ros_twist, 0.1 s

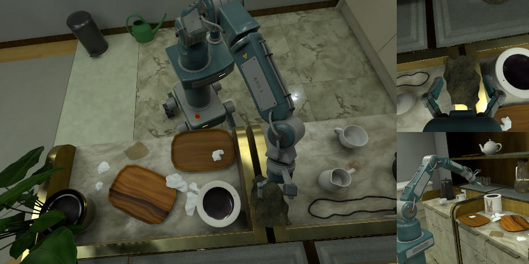R 748 -48 201, 60 -30 -74, -44 -90 1, 70. Base. Camera 734 -227 802, -40 10 -91, 40 91 -8

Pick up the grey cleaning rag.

twist: {linear: {x: 0.009, y: -0.015, z: -0.105}, angular: {x: 0.00, y: 0.00, z: 0.00}}
gripper: {position: 0.070}
cmd_vel: {linear: {x: 0.000, y: 0.000}, angular: {z: 0.00}}
